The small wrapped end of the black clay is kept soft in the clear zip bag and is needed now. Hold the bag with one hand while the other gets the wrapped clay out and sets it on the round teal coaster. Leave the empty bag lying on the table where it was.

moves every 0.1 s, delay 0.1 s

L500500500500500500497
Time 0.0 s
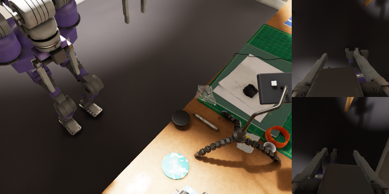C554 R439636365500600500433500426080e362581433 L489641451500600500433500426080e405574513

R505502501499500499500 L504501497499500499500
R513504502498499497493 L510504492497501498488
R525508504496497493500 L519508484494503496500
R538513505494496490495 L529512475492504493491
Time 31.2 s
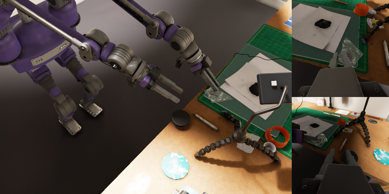C554 R530668374583547470466500406033e390600430 L571686397563569463460489409015e451615480

L500490499501506499495
L500493498502511499500
L500498498503515498500
L501500498504517497500
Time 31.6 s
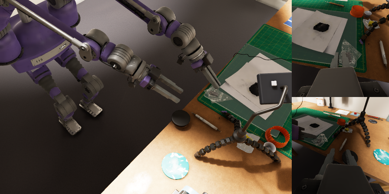C554 R530668374583547470466500406033e390600430 L571682397560569459452490413008e451614481

L501500498504518497492
L500501497503518497500
L500501498503516497500
L500504499502511498500
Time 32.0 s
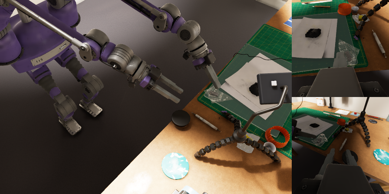C554 R530668374583547470466500406033e390600430 L571683396552569450433497426000e454616483

L499506499501505500500
L499508500
L500508500
L500506500
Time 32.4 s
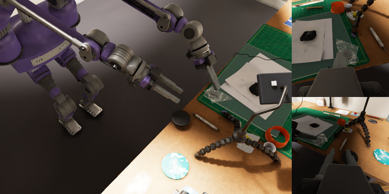C554 R530668374583547470466500406033e390600430 L571685395546569445424500435000e456618483

L500504501500499500500
L500503502500495500500
L500503503501491500500
L500503504501489500500
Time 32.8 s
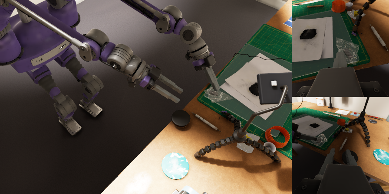C554 R530668374583547470466500406033e390600430 L571686396547569445425500434000e455617483

L500503505500487500500
L500503506501486501500
L500503506501486501500
L500503505501486500500
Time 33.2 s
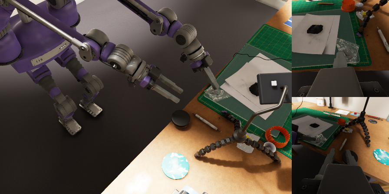C554 R530668374583547470466500406033e390600430 L571686398557569456439500421000e452614482

L500503506501485500500
L500503506500485501500
L500503506500487501500
L500502505501491500500
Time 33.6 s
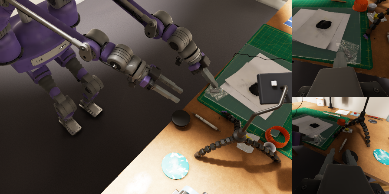C554 R530668374583547470466500406033e390600430 L571686400565569468457499410000e450613480

L500500503501494500500
L500494501501498501500
L501489500500502501500
L503488499500507500500
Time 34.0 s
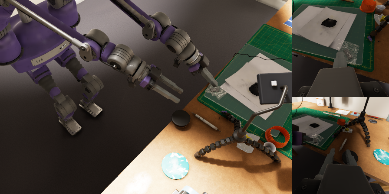C554 R530668374583547470466500406033e390600430 L571685401567569475465500406000e449613479

L504491498499512499500
L506495498499515499500
L507499498499518499500
L507500497499519499500
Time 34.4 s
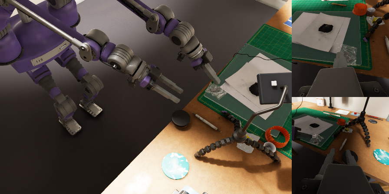C554 R530668374583547470466500406033e390600430 L572681401563569464451500413000e451612482

L507499497498519498500
L506499497498519498500
L505499497498519498500
L506499498499519498500
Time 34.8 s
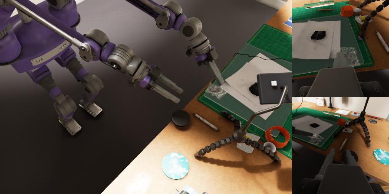C554 R530668374583547470466500406033e390600430 L575681399552567446428499430000e455616485

L505499498499519499500
L504500498499516499500
L503500499499511499500
L501500499499506500500
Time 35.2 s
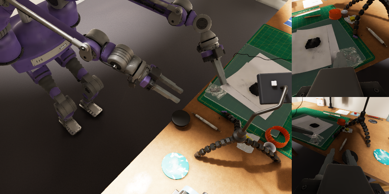C554 R530668374583547470466500406033e390600430 L577681399537565434413500451000e462625487

hold
hold
hold
R506501503500500499504 L502501499499501498500
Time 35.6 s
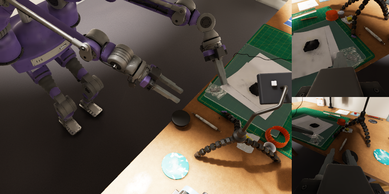C554 R530668374583547470466500406033e390600430 L578681398534564431410500456000e464629487

R513502506499500499510 L503503498497502497500
R521504511499501499500 L504506497496503497500
R527505514499502498511 L504507496495504496500
R531505516499502497500 L503507497
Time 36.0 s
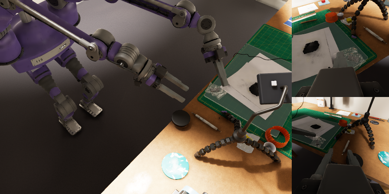C554 R537670378583546469465500406049e393603430 L579682397534560427409502459000e465630487

R532505516499502497506 L501507499499501499500
R532505516499502497500 L500507500
R531505516499502497506 L500507500
R531506516499502497500 L500506500
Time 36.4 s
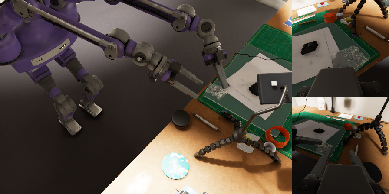C554 R551672384584542466462500407061e402613433 L579685397533558425408502461000e465633488

R529505516499502497500 L500504500
R523504512 L500504499500500500500
R516504508499501499500
R508502503
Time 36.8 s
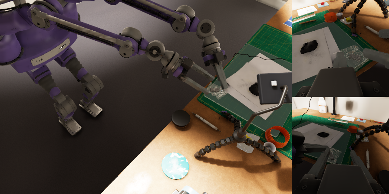C554 R562674391585538463460500408061e410626436 L579686397534557425408503460000e465633488

R503501501500500499503
hold
hold
hold
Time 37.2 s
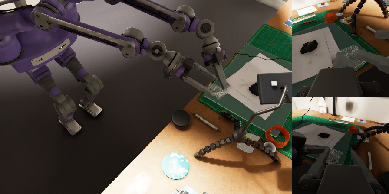C554 R563674391585537463460500408064e411628437 L579686397534557425408503460000e465633488

hold
R502504499
R505508499
R507512500
R508515500
R508516500
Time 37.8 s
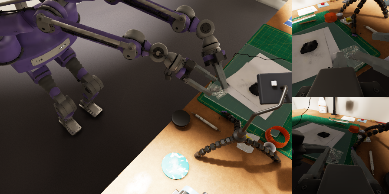C554 R565677391585537463460500408064e412632437 L579686397534557425408503460000e465633488

R506514500
R504511501
R503509501
R502508500
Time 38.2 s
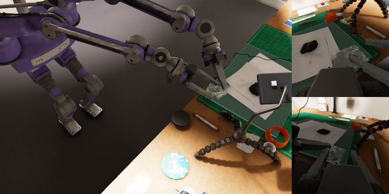C554 R567682391585537463460500408064e414639437 L579686397534557425408503460000e465633488

R501506499
R500504498
R499502498
R498501496
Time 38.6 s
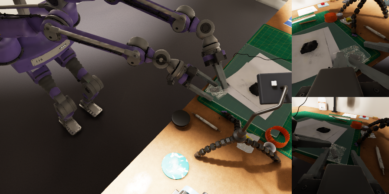C554 R567685391585537463460500408064e415641437 L579686397534557425408503460000e465633488

R497501495
R497501495
R497501495
R498501496
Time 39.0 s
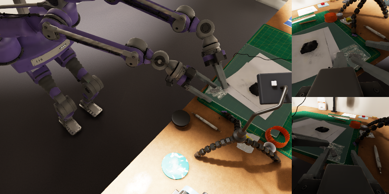C554 R566685390585537463460500408065e414639436 L579686397534557425408503460000e465633488

R498501497
hold
hold
hold
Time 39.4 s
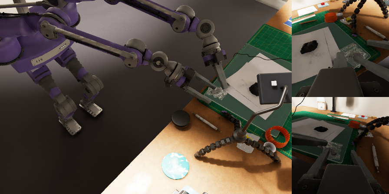C554 R565685388585537463460500408065e413638436 L579686397534557425408503460000e465633488

hold
R501498499
R501496500
R500493501
R500490501500500500497
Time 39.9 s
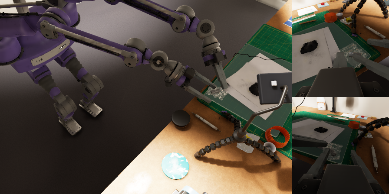C554 R565684388585537463460500408064e413638436 L579686397534557425408503460000e465633488

R498487501500500501500
R494487500500500502491
R487488497501499503500
R481488495502499504492 L500502500
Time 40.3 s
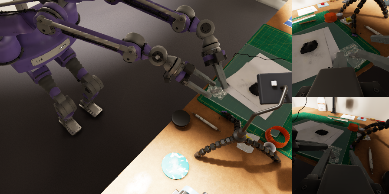C554 R563678389584539463460500408053e412633436 L579686397534557425408502460000e465633488

R478488494502499504500 L500498499
R478488496502499504492 L500494499
R477488495502499505500 L499490500501498501500
R477488495502499505497 L499489500503495502500
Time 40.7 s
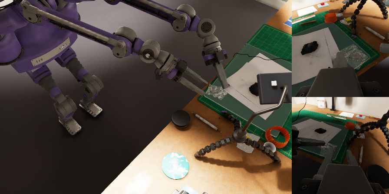C554 R553673386582545466461500408037e406619434 L579684397534557425408502460000e465632488

R482491496502499504500 L498492499505491504500
R489494498 L498496498506488505500
R495497499501499501500 L498498499505489504500
L498499499504493503500
